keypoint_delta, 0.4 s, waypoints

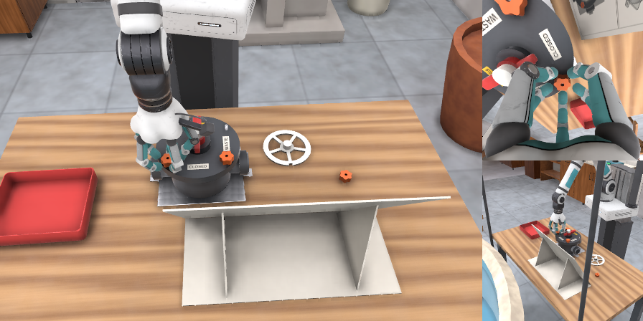R -147 593 514, 0 100 0, -97 0 -24, 37, tips 0 -26 146, 25 -8 146, 16 22 146, -15 21 146, -25 -8 146. Camera 724, 1 76 65, 100 -1 0

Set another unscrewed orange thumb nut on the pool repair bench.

R500503501488499456512499542t500501500i500500500m500500500r501499500l501500500
